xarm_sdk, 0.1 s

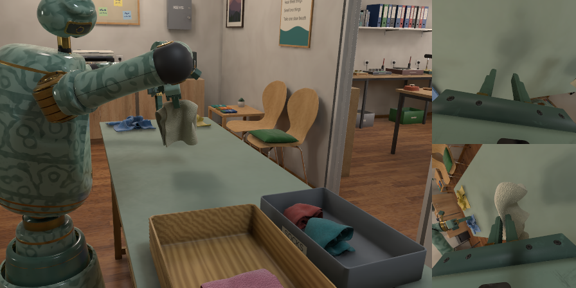R 443 -8 240, 28 55 -79, -10 -80 -59, 8. L 466 417 130, 0 -34 -94, -1 -94 34, 34. Base. Camera 148 -1268 469, 32 91 -28, 95 -32 2
right.set_servo_cartesian([443.0, -8.3, 239.8, -143.2, -9.9, -14.5])
right.set_gripper_position(64)
left.set_servo_cartesian([465.7, 417.3, 129.8, 160.1, 0.0, -0.3])
left.set_gripper_position(262)
base.move(0.0, 0.0, 0.0)

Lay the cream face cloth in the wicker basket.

right.set_servo_cartesian([442.3, -52.0, 246.5, -144.6, -10.0, -20.2])
right.set_gripper_position(46)
left.set_servo_cartesian([465.8, 417.5, 129.7, 160.2, 0.0, -0.3])
